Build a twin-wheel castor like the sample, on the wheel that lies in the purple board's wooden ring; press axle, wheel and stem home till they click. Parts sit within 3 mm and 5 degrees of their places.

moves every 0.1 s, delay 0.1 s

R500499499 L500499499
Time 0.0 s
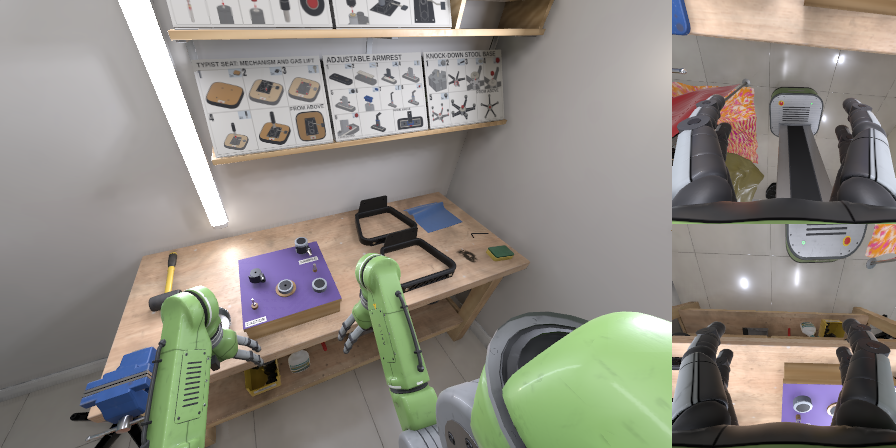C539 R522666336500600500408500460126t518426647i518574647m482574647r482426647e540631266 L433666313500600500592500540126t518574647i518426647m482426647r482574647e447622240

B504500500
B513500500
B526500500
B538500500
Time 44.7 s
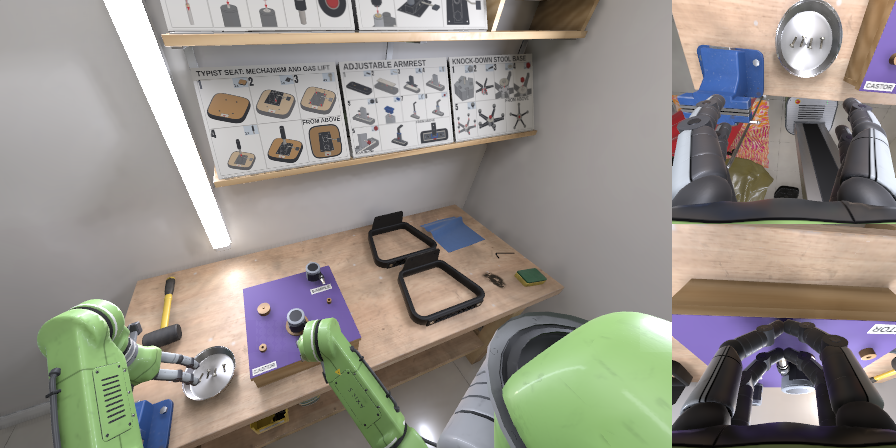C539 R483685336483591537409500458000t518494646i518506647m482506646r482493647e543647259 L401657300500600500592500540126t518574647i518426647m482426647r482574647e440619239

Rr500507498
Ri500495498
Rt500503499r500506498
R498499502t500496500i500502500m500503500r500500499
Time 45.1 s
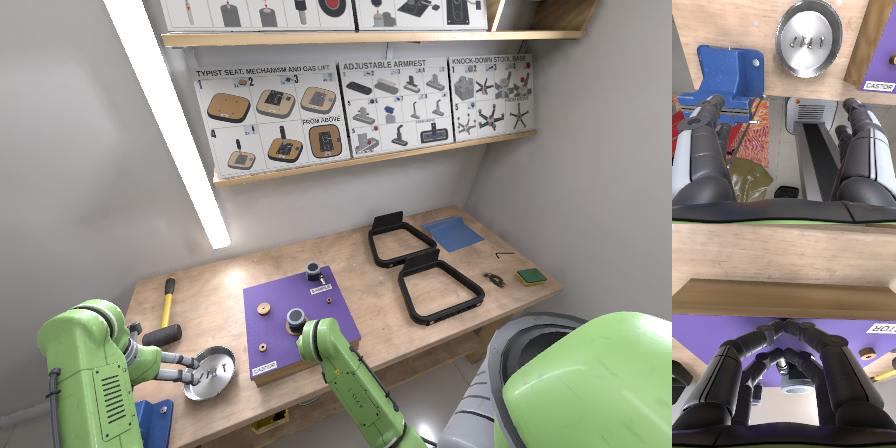C539 R483685336483591537409500459000t518494646i518506647m482505646r482492646e543647259 L401657300500600500592500540126t518574647i518426647m482426647r482574647e439619239

R502498498t500485500i500514500m500515501r500488500
R506496492t500478500i500522500m500522501r500480500
R509490486499499499500t500481500i500520500m500520501r500480501
R508475489496500498500t500490500m500512500r500488500
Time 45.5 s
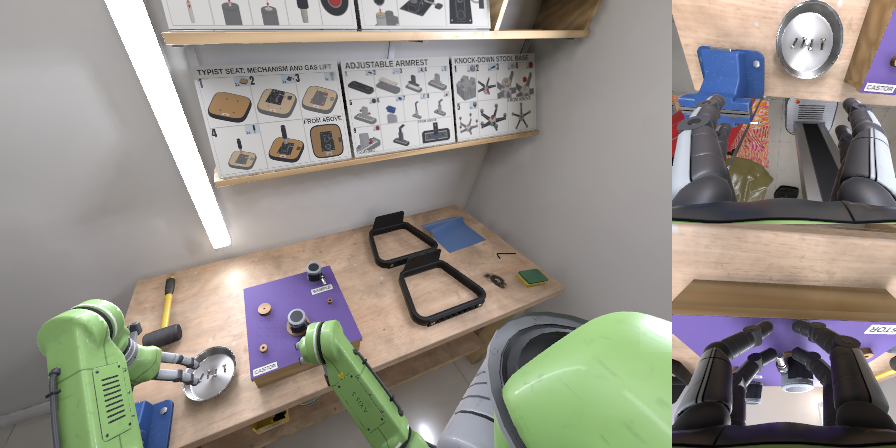C539 R484684334483591537409500458020t518481647i518517647m482516647r482483646e546647256 L401657300500600500592500540126t518574647i518426647m482426647r482574647e440619238

R505460495494500497500
R501453501493500497500r500499500
R500456503493500497500
R499466503494500497500t500501500i500499500
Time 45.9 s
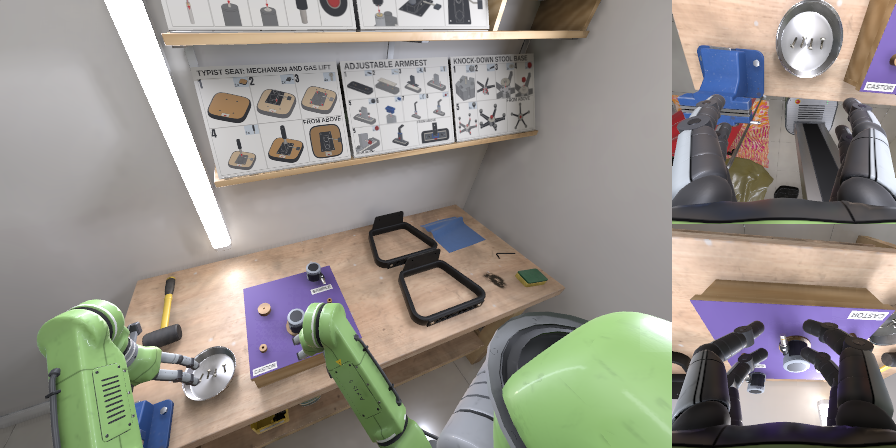C539 R486671332485594531409500458042t518471647i518529647m482528647r482471646e542644260 L401657300500600500592500540126t518574647i518426647m482426647r482574647e440619238

R499477501496500498500r500501500
R500488500
hold
hold
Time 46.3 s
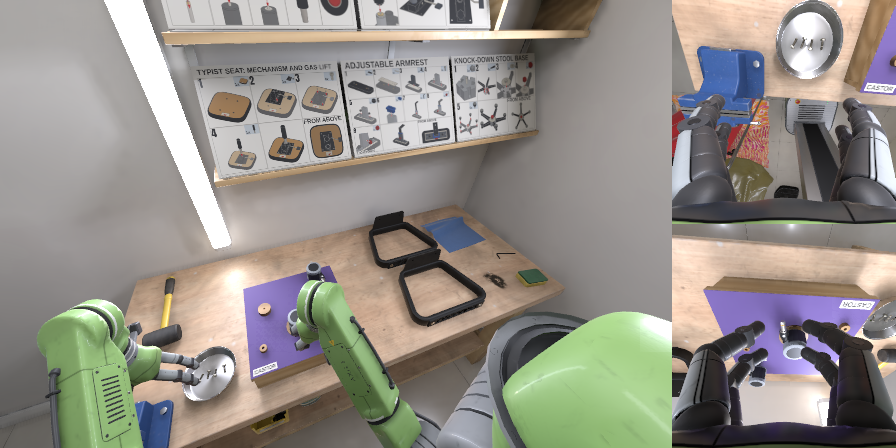C539 R486661332488596526409500458041t518472647i518528647m482528647r482472647e538639265 L402657299500600500592500540126t518574647i518426647m482426647r482574647e441619237

hold
hold
hold
hold
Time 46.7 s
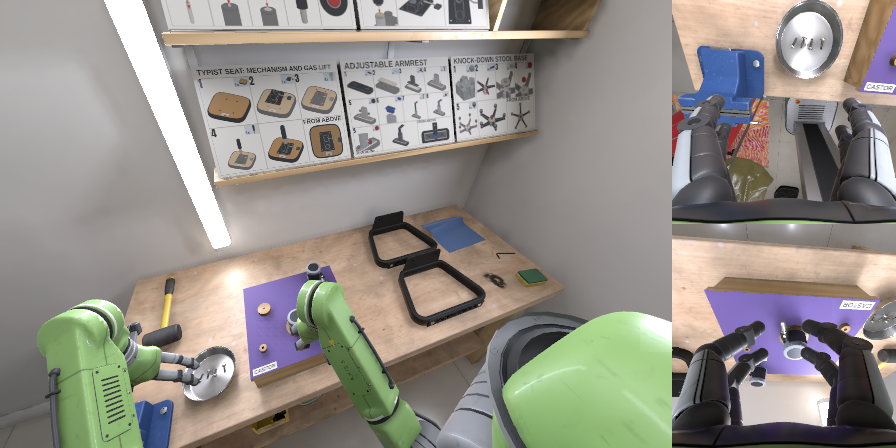C539 R486661332488596526409500458041t518472647i518528647m482528647r482472647e537639265 L401657300500600500592500540126t518574647i518426647m482426647r482574647e440619238

R501499499
hold
hold
hold
